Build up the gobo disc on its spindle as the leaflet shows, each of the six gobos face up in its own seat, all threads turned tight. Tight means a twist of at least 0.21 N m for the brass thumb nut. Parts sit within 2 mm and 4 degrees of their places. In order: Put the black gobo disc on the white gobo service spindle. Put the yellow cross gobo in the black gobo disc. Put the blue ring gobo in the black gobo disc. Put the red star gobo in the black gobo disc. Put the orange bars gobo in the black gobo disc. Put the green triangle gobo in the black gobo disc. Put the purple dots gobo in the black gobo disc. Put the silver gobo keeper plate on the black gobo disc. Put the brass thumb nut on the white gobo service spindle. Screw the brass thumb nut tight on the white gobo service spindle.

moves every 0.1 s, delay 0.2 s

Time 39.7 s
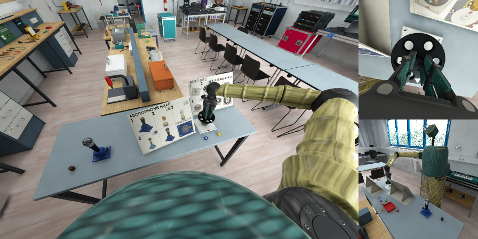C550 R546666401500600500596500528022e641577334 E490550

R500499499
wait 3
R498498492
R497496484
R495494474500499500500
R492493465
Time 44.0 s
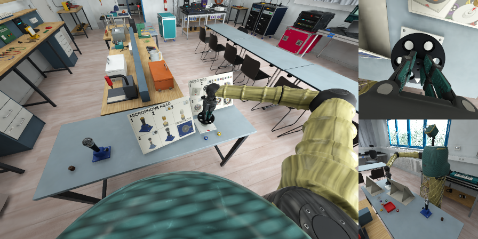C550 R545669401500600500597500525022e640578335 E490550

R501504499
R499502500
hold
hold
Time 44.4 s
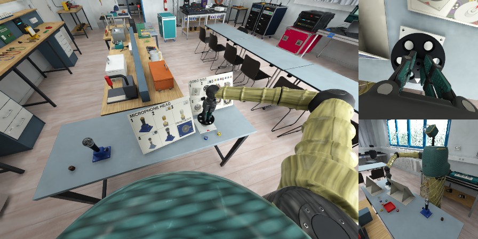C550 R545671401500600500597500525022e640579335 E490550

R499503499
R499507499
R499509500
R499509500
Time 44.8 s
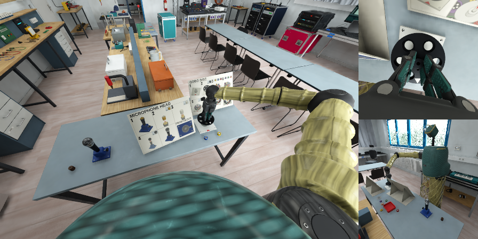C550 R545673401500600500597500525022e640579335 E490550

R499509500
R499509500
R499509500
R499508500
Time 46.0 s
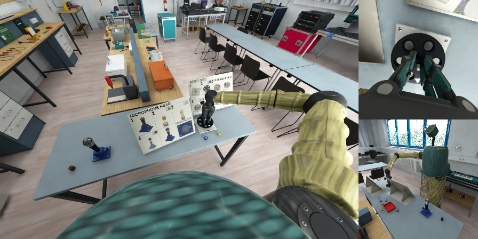C550 R545680401500600499597500525022e638582337 E490550

R499490500
R499485500e503498497
R499484500
R500485500
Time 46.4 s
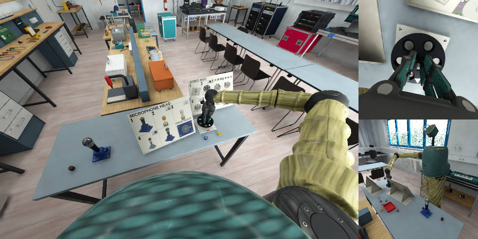C550 R545677401500600500597500525022e639581336 E490550

R500485500
R499485500
R499486499
R499486499
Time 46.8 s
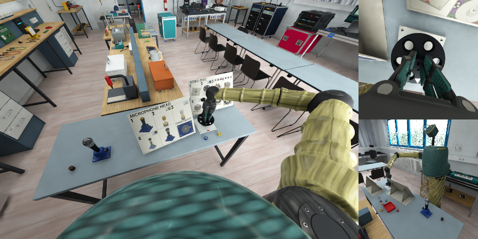C550 R545671401500600500597500525022e640579335 E490550

R499486500
R499488500
R500493499
R500497499
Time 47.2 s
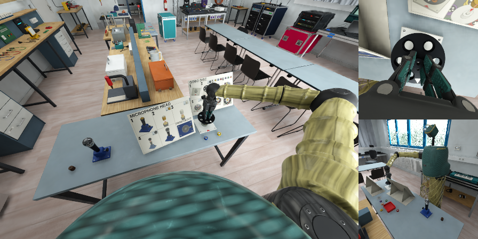C550 R545666401500600500597500525022e641577334 E490550

hold
R499499500
R498499500
hold
hold
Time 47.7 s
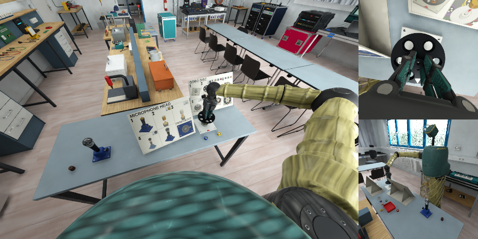C550 R545666401500600500597500525022e641576334 E490550

R499499500
hold
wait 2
R506497501
R515496503
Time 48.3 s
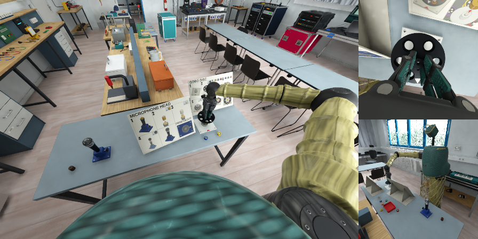C550 R545666401500600500597500525022e640576334 E490550

R525496505
R534497506e515501483
R540497508e517503480
R542498508
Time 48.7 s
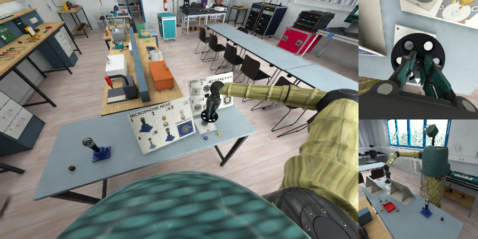C550 R555665403500600500597500525022e645576329 E490550

R540498508
R534497507
R525497504
R516498502
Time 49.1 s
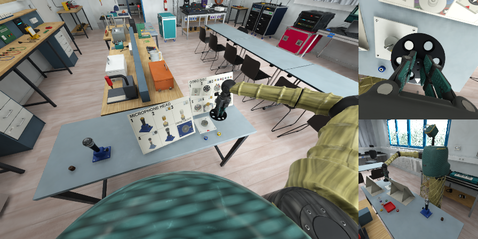C550 R572664407499600500597501525022e651576321 E490550

R507499501
hold
hold
hold
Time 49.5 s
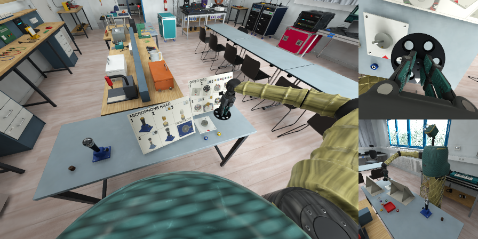C550 R577664408500600500597500525022e653575319 E490550

hold
R491498498500501500500
R480498496500502500500
R469499494500502500500
R462499492500502500500
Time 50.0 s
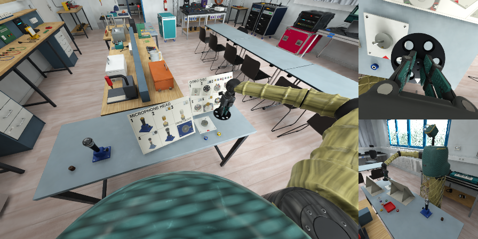C550 R573664407500600500597500523022e651575321 E490550

R460499491500503500500e485505518
R462500492500503500500
R467501492500502500500
R472501493500502500500
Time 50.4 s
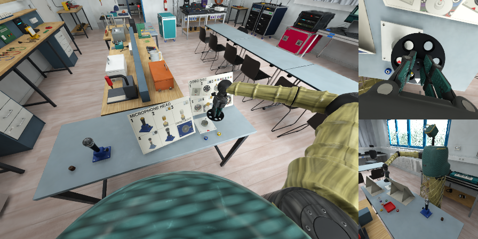C550 R557665404500600500598500520022e646577328 E490550

R477502495
R482504497500501501500
R488505498
R493506498500501500500
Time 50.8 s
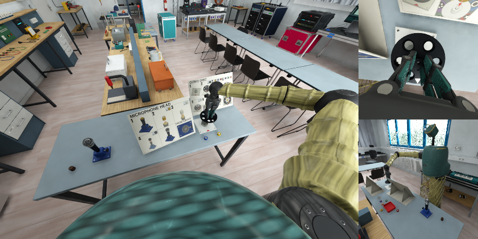C550 R548666402500600500598500518022e641577334 E490550

hold
hold
hold
hold
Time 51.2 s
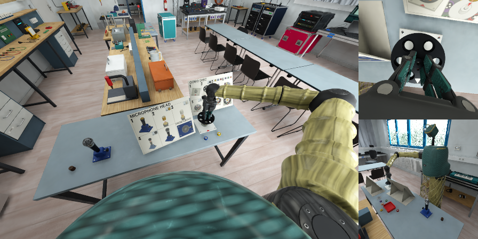C550 R545668401500600500599500516022e640578335 E490550

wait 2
R501502499
R501504499
R500505499
R499505500
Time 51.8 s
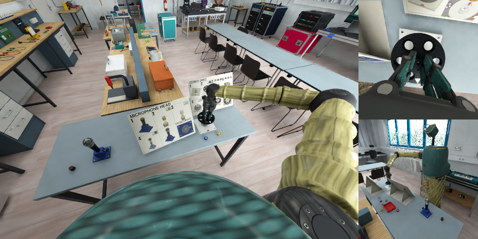C550 R546669401500600500599500517022e640578334 E490550

R499506500
R500505500
R500502499
hold
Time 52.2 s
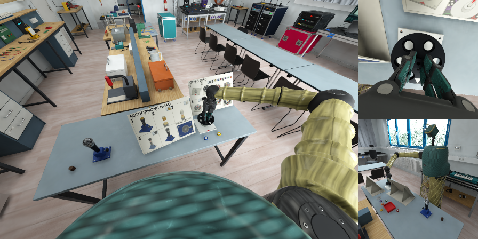C550 R546672401500600500599500517022e640579335 E490550

hold
hold
R500503499
R499507499
R499509499
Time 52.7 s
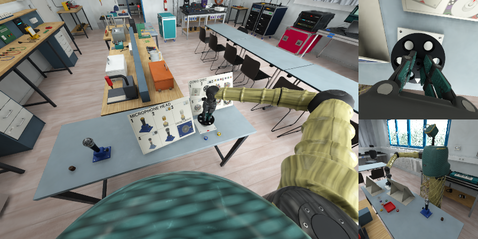C550 R546673401500600500599500517022e640579335 E490550

R500509500
R501509499
R500509499
R500508499
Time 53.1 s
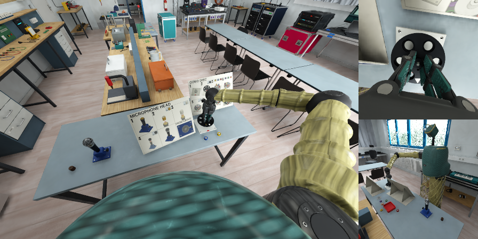C550 R546677401500600500599500517022e639581335 E490550

R500508499
R501507499e499507500
R501505499
R501505499
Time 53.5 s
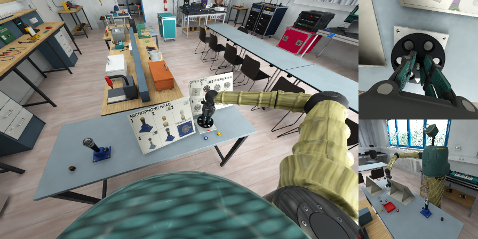C550 R546681401500600500599500517022e639583336 E490550

R500507499
hold
hold
R501502499
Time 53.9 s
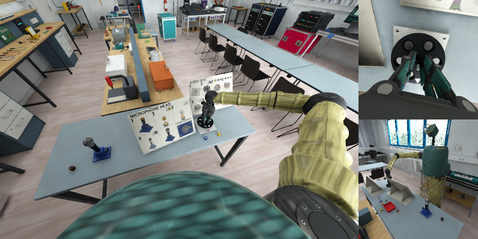C550 R546681401500600500599500517022e639583337 E490550

R500496499
R500491500
R499485500
R499484500
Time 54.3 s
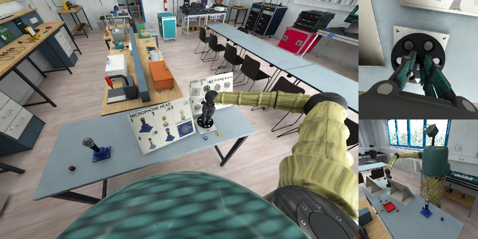C550 R545680401500600500599500517022e639582335 E490550

R500484500
R499485500
R499485500
R498485500
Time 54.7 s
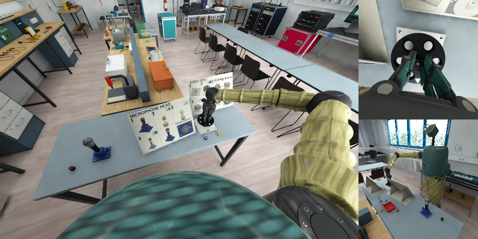C550 R546673401500600500599500517022e640580335 E490550

R498486500
R499487500
R499488500
R499492499
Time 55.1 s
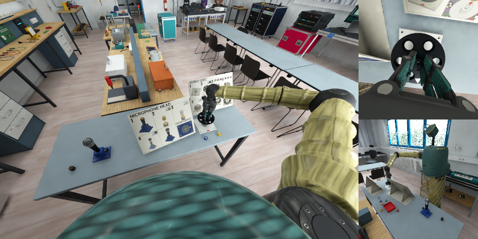C550 R545668401500600500599500517022e640577335 E490550

hold
hold
hold
hold
hold
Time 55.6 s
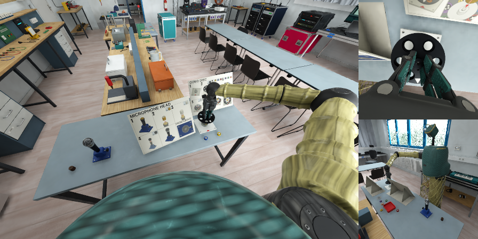C550 R545666401500600500599500517022e640577334 E490550

R500499500
hold
R500499499
R500499499
hold
R499499499
R498497492
R497495484e507501493
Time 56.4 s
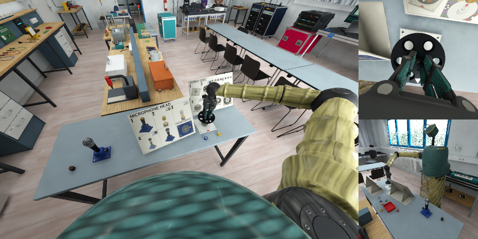C550 R545666401500600500599500517022e641577334 E490550

R496493473500499500500e509503490
R492493465e508500491
R485494460e504498495
R479496460e501499499
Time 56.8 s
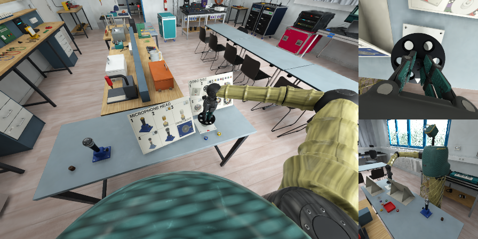C550 R543664390500600501598500517022e644576331 E490550

R475499466e495503505
R475502473499501500500e490504510
R480503482
R485502490
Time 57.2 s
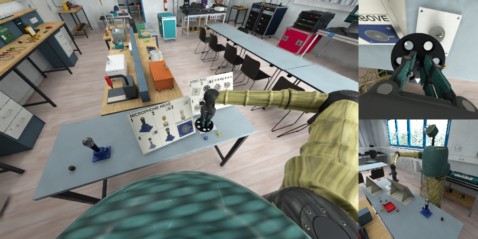C550 R534664376500600500599500517022e643578332 E490550

R492501495
hold
R499499500
hold
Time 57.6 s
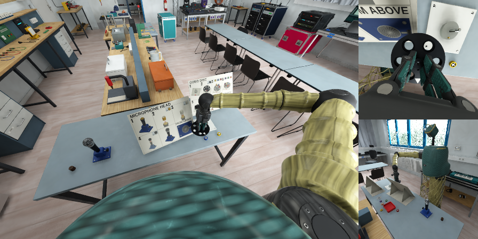C550 R530665373500600500599500517022e641578334 E490550

hold
hold
hold
R504499507
R508499516
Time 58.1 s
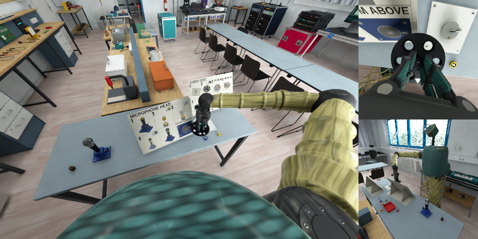C550 R530665373500600500599500516022e640578334 E490550

R513499525
R517499532
R520499535
R519500533501500500500
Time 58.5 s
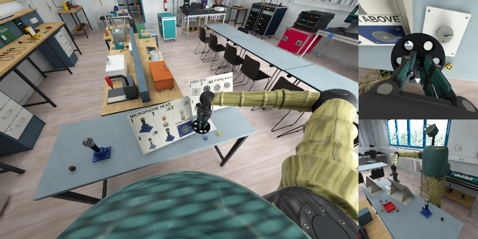C550 R535665381500600500599500517022e641577334 E490550

R516501529e501502499
R512501523
R510502518
R507503514
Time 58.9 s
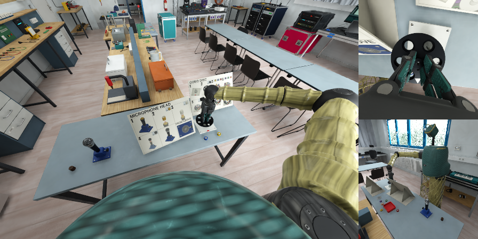C550 R542665395500600500599500517022e641577334 E490550

R505505509
R503506506
hold
R499500500
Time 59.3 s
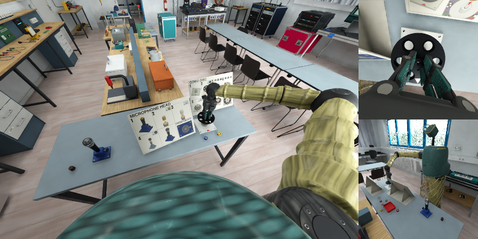C550 R545667401500600500599500516022e641577334 E490550

hold
hold
hold
R498501500
R498504500
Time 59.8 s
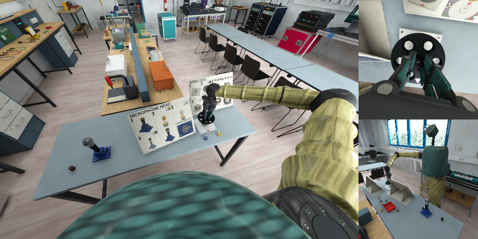C550 R545668401500600500599500516022e640577334 E490550

R499505500
R499504500
R499504500
R499504499
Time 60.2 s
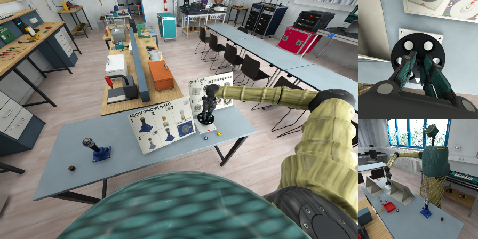C550 R545670401500600500599500517022e640578335 E490550

R499503500
hold
hold
hold
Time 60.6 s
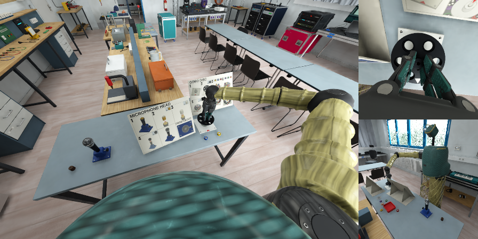C550 R545672401500600500599500517022e639579335 E490550

R499502500
R499507500
R498509500
R498509500
R498509500
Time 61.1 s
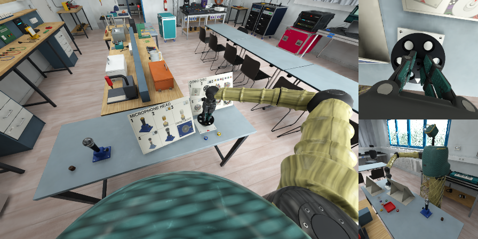C550 R545674401500600500599500516022e639580336 E490550

R498509500
R499508500
R499508500e498507501
R498507500
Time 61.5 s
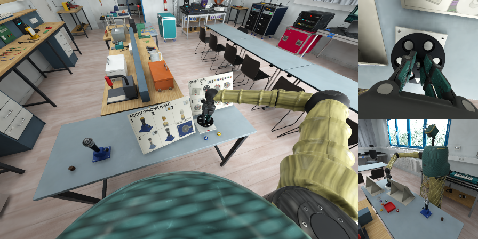C550 R545678401500600500599500516022e638581336 E490550

R498505500
R498505501
R498506500
hold
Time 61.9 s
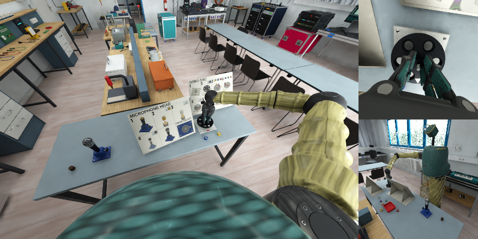C550 R545680401500600500599500516022e638582337 E490550

hold
R499501500
R499496500
R499490500
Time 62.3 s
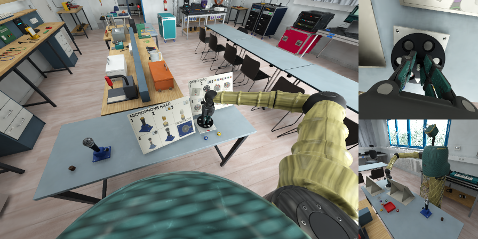C550 R545680401500600500599500516022e638582337 E490550

R498485500
R499484500
R500484500
R500485500
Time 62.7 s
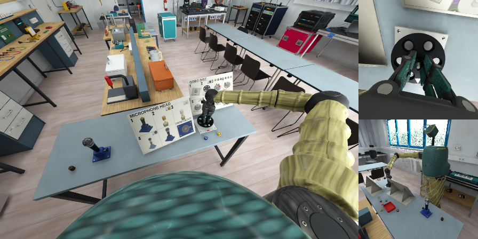C550 R545676401500600500599500516022e639580336 E490550

R500486500
R499486500
R499485500
R499486499
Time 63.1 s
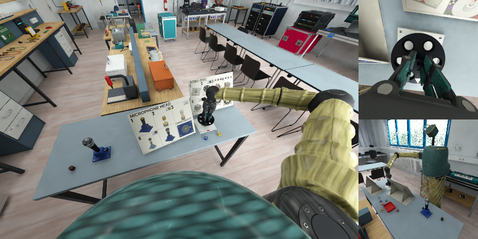C550 R545670401500600500599500516022e640578335 E490550

R500488499
Re502501498
R499497500
hold
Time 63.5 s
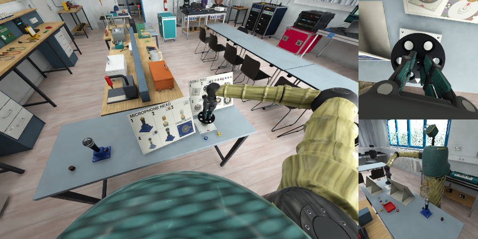C550 R546666401500600500599500517022e641577334 E490550

hold
hold
hold
R506498501
R515497502
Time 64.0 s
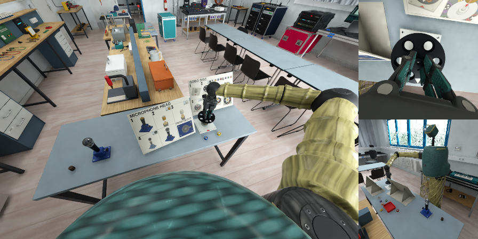C550 R545665401500600500599500517022e641577334 E490550

R526496503
R534497504
R540497505
R542497506
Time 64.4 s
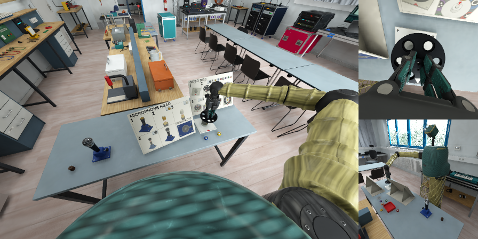C550 R554665402500600500599500517022e646576328 E490550

R540497505e516501479
R534497504
R525498503
R516498502
